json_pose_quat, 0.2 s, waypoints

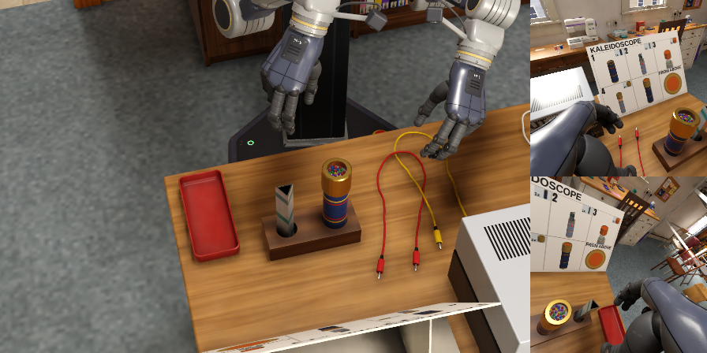R 533 -79 283, 0 -1 -100, 82 -57 0, 55, tips 15 13 124, 23 83 126, 6 84 125, -10 40 65, -22 39 59. L 539 135 213, 7 -52 -85, -100 -8 -2, 55, tips 15 -14 124, 23 -85 126, 6 -84 125, -10 -40 65, -21 -39 59. Base. Camera 1470 -126 1311, -62 -1 -79, 4 100 -4
{"right": {"position": [0.533, -0.079, 0.283], "rotation": [0.002, 0.886, 0.464, -0.003], "gripper": 0.055, "thumb": [0.015, 0.013, 0.124], "index": [0.023, 0.083, 0.126], "middle": [0.006, 0.084, 0.125], "ring": [-0.010, 0.040, 0.065], "little": [-0.022, 0.039, 0.059]}, "left": {"position": [0.539, 0.135, 0.213], "rotation": [0.175, 0.706, -0.653, 0.208], "gripper": 0.055, "thumb": [0.015, -0.014, 0.124], "index": [0.023, -0.085, 0.126], "middle": [0.006, -0.084, 0.125], "ring": [-0.010, -0.040, 0.065], "little": [-0.021, -0.039, 0.059]}, "base": [0.000, 0.000, 0.000]}

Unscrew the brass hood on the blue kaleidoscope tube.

{"right": {"position": [0.550, -0.057, 0.275], "rotation": [0.001, 0.920, 0.393, -0.003], "gripper": 0.067, "thumb": [0.015, 0.006, 0.124], "index": [0.024, 0.087, 0.126], "middle": [0.007, 0.088, 0.125], "ring": [-0.010, 0.040, 0.067], "little": [-0.021, 0.039, 0.060]}, "left": {"position": [0.548, 0.118, 0.191], "rotation": [0.221, 0.695, -0.631, 0.265], "gripper": 0.064, "thumb": [0.015, -0.008, 0.125], "index": [0.024, -0.087, 0.126], "middle": [0.007, -0.087, 0.125], "ring": [-0.010, -0.040, 0.067], "little": [-0.021, -0.039, 0.060]}}
